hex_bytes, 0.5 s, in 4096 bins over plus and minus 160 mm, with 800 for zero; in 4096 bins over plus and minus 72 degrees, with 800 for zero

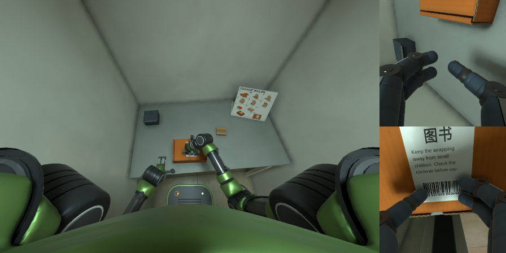R 13 871 285, 0 100 1, 100 0 5, 39, tips 0 -29 145, 12 28 147, -12 28 147. L -168 812 213, -3 67 74, 3 74 -67, 13, tips 0 15 145, 12 -15 147, -12 -15 147. Base. Head 0 60. Camera 1744, 0 87 50, 100 0 0

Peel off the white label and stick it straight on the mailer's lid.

8088077B1800800800AF98008008008008008008008008007FB8037F8800800800E61800800800800800800800800800800800800800800
